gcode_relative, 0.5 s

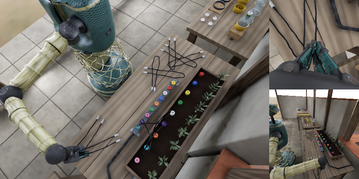R 620 -777 85, 17 17 -97, 72 -70 0, 5. Camera 931 -605 1100, -28 30 -91, 81 59 -5

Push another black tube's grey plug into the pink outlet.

G91 G1 X11.6 Y16.9 Z101.5 A0.0 B0.0 C0.0 S0.2
